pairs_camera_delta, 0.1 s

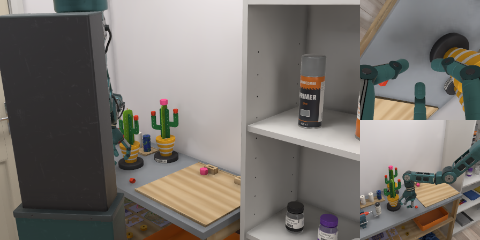R -250 152 1689, 19 78 59, 53 -59 61, 40, tips 0 -28 152, 24 14 153, -25 14 153. Base. Camera 724, -3 -95 -30

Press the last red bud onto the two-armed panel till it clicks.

position x=+17 y=+16 z=-17 rotation rx=-4.0 ry=+7.0 rz=+7.4 grip=+1 thumb thumb_x=+0 thumb_y=+0 thumb_z=+0 index index_x=+0 index_y=+0 index_z=-1 middle middle_x=+0 middle_y=+0 middle_z=+0 | base forward=+0 left=+0 turn_left=+0.0
